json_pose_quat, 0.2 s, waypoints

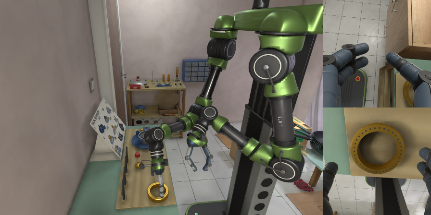R 464 142 81, 0 0 -100, 16 -99 0, 121, tips 0 -70 146, 12 69 146, -12 69 146. L 292 220 231, 0 67 -74, 100 0 0, 26, tips 0 22 145, 12 -21 146, -12 -21 146. Base. Camera 519 831 784, -9 -91 -40, -99 10 0
{"right": {"position": [0.464, 0.142, 0.081], "rotation": [0.001, -0.997, -0.080, 0.001], "gripper": 0.121, "thumb": [0.000, -0.070, 0.146], "index": [0.012, 0.069, 0.146], "middle": [-0.012, 0.069, 0.146]}, "left": {"position": [0.292, 0.220, 0.231], "rotation": [0.252, -0.661, -0.659, -0.254], "gripper": 0.026, "thumb": [0.000, 0.022, 0.145], "index": [0.012, -0.021, 0.146], "middle": [-0.012, -0.021, 0.146]}, "base": [0.000, 0.000, 0.000]}

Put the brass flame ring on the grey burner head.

{"right": {"rotation": [0.000, -0.997, -0.080, 0.002], "gripper": 0.122}, "left": {"thumb": [0.000, 0.023, 0.145]}}
